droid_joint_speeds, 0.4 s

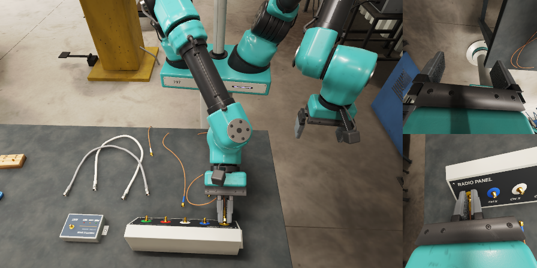R joints -25 63 74 77 -27 101, 788 93 67, 81 9 -58, 10 -99 -1, 9. L joints -2 26 112 -28 46 22, 566 314 149, 0 0 -100, 0 -100 0, 94. Camera 1048 82 633, -67 -10 -74, -14 99 -1

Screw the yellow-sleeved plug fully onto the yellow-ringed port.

[0.00, 0.00, 0.00, 0.01, 0.00, 0.28, 1.00, 0.00, 0.00, 0.00, 0.00, 0.00, 0.00, 0.00]
